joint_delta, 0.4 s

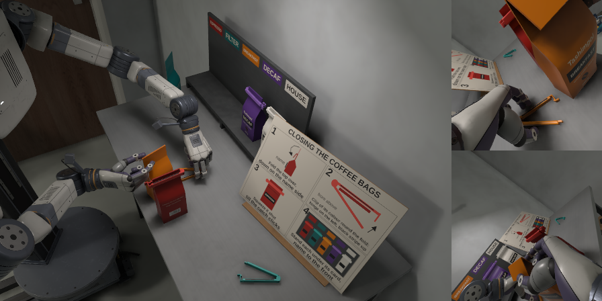R joints 55 40 -113 117 125 86 27, 491 -73 164, 68 73 8, 73 -68 0, 17, tips 15 24 124, 15 67 125, 7 44 74, -10 40 66, -21 39 59. L joints 53 21 -65 70 68 -52 -22, 618 26 21, 0 0 -100, -50 87 0, 46, tips 15 -16 124, 24 -76 125, 6 -77 125, -10 -41 66, -21 -39 60. Torso joints 716. Base. Camera 745 -743 891, -2 71 -71, 100 4 1

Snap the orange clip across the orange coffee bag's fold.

R500502501494499494506498t500500500i500494500m500500500r500500500l500500500 L497498500495499505497488t500494500i500506500m500508500r500500499l500500500 B500500500
